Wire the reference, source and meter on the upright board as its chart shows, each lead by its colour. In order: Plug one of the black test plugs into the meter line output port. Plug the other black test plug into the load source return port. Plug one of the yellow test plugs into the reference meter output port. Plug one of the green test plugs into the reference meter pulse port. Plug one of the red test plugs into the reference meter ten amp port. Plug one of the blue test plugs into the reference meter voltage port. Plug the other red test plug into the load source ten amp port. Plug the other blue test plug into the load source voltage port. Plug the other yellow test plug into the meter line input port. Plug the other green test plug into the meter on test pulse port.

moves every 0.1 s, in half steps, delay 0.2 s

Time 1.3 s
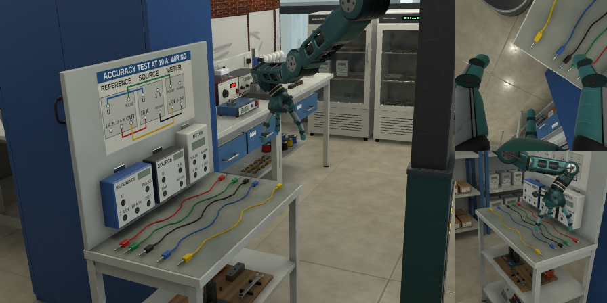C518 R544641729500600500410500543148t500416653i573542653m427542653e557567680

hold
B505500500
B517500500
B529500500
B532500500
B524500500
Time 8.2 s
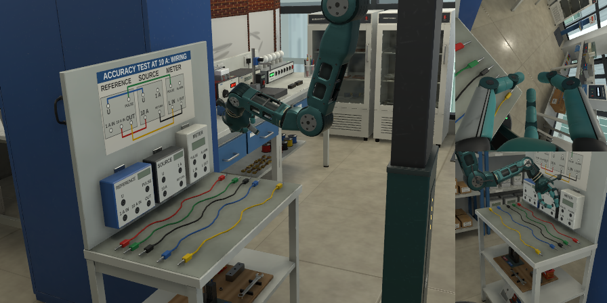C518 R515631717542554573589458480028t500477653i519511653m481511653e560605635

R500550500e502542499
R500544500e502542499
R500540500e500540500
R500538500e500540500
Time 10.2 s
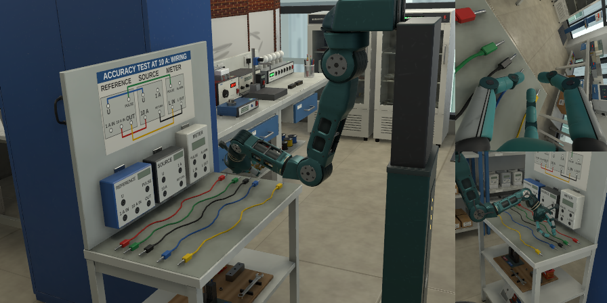C518 R515668717542554573589458480028t500477653i519511653m481511653e559643636

R469532520500502500500
R459536523
R459538523
R470534517499500503500
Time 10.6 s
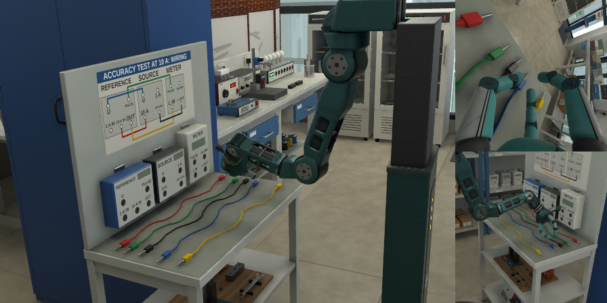C518 R509673721543554572588458479028t500477653i519511653m481511653e554641639

R484528510
R495524504
R501520504
R505512509500500500500
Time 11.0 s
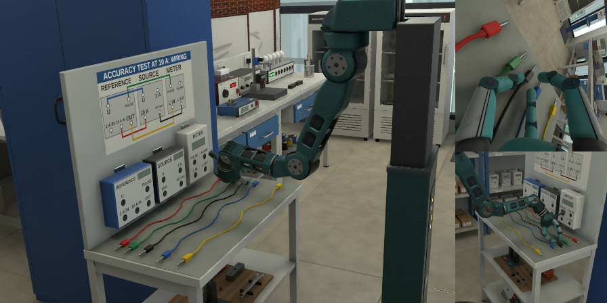C518 R505680723543555572588458479028t500477653i519511653m481511653e550639641

R510506516
R510504518
R509504514
R505502507
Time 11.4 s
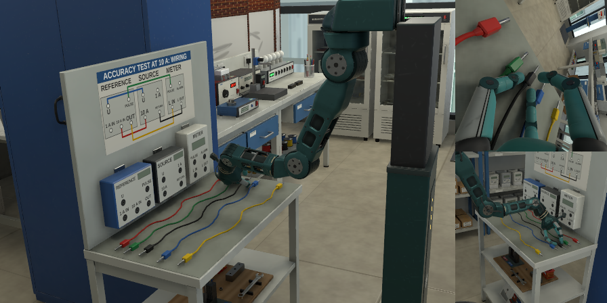C518 R507682726543555572588458479028t500477653i519511653m481511653e551639643

R501502502t500499500
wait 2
R500504500t500506500i494497500m506497500
R501506502t500511500i490494500m510494500
R503508501t500510496i485492493m514492493
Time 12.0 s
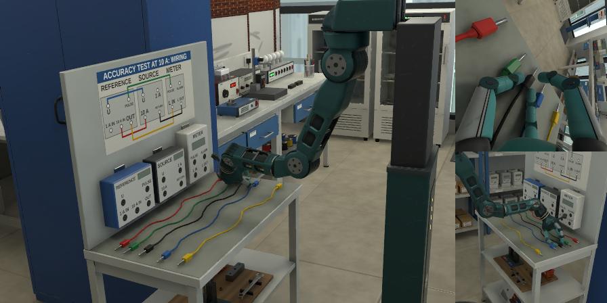C518 R507682727543555572588458479028t500478652i519511653m481511653e551639643

R502508499t500520489i473485482m526485482
Rt500526482i470483473m533481471
R500504500i478487481m531482474
Rm531482474
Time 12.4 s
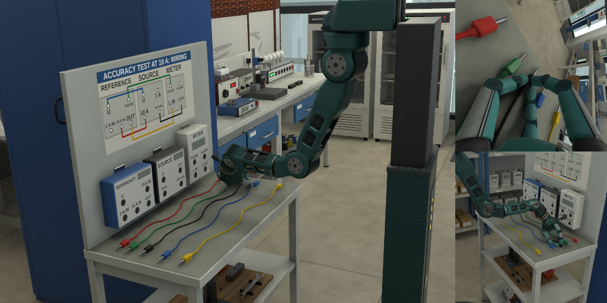C518 R507683727543554572588458479006t500485651i505503647m487507651e551639643

hold
Ri500500502m532482474
Ri508505506
Ri509505507
Ri511506506
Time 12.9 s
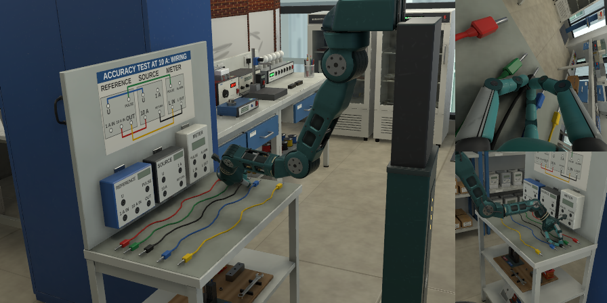C518 R507683727543554572588458479006t500486651i505503648m488507651e551639643

Ri504502502
Ri498499499
hold
hold
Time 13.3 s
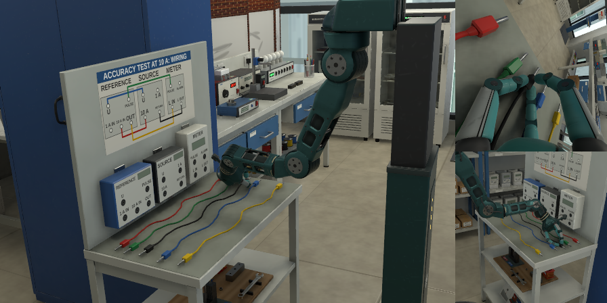C518 R507683727543555572588458479012t500486651i513508653m488507651e551639643

hold
hold
R500480500
R500458500
R496450495497496499500
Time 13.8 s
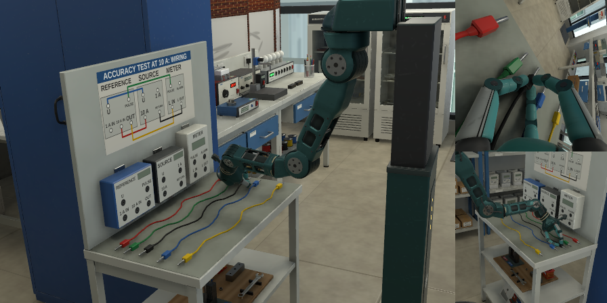C518 R507683727543555572588458479010t500486651i510506652m488507651e551639643

R492454490494492494500
R486464486485478486500
R483474483476464479500
R482480479473454478500
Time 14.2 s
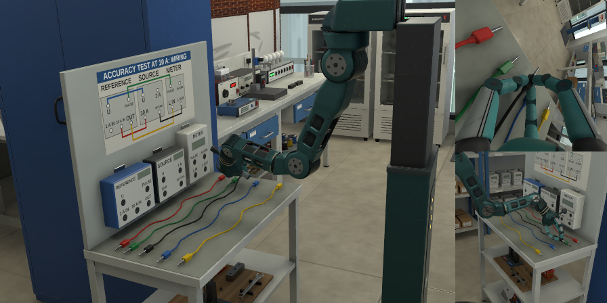C518 R506673726541556572588455486010t500486651i510506652m488507651e551639643

R479482476472446482500
R478484474475442490500
R481486477478440497500
R483488483482438502500
